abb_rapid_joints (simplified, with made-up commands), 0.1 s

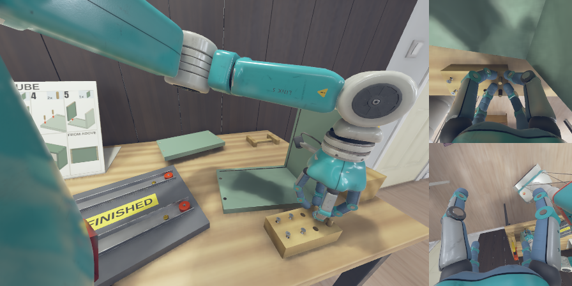R joints 9 147 4 83 -33 105 92, 306 -456 530, 0 0 -100, 0 100 0, 126, tips 0 -73 123, 72 0 123, 0 72 123, -72 0 123. L joints 70 28 -76 90 -107 84 91, 435 70 44, -1 1 -100, 97 26 0, 20, tips 0 17 123, 17 0 123, 0 -17 123, -17 0 123. Torso joints 444. Base. Head 46 26. Camera 141 66 288, 63 65 -43, 72 -70 0
T_ROB_R: MoveAbsJ [8.8,147.0,3.9,83.3,-33.2,104.8,92.2], v10, fine, tool0;
T_ROB_R: g_MoveTo 126.1;
T_ROB_R: Set_thumb [0.0,-72.6,123.2];
T_ROB_R: Set_index [72.4,0.0,123.3];
T_ROB_R: Set_middle [0.0,72.4,123.3];
T_ROB_R: Set_ring [-72.4,0.0,123.3];
T_ROB_L: MoveAbsJ [70.3,28.0,-75.8,90.4,-106.6,83.6,90.9], v10, fine, tool0;
T_ROB_L: g_MoveTo 20.2;
T_ROB_L: Set_thumb [0.0,17.0,123.3];
T_ROB_L: Set_index [17.2,0.0,122.8];
T_ROB_L: Set_middle [0.0,-16.6,123.0];
T_ROB_L: Set_ring [-16.6,0.0,122.8];
Set_torso [443.9];
Set_base [0.0,0.0,0.0];
Set_head [45.8,25.7];

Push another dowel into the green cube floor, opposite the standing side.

T_ROB_R: Set_index [72.3,0.0,123.3];
T_ROB_R: Set_ring [-72.3,0.0,123.3];
T_ROB_L: MoveAbsJ [70.3,28.0,-75.8,90.5,-106.6,83.6,90.9], v10, fine, tool0;
T_ROB_L: g_MoveTo 13.4;
T_ROB_L: Set_thumb [0.0,12.0,123.3];
T_ROB_L: Set_index [13.2,0.0,122.8];
T_ROB_L: Set_middle [0.0,-11.6,123.0];
T_ROB_L: Set_ring [-12.6,0.0,122.8];
Set_head [45.7,25.7];
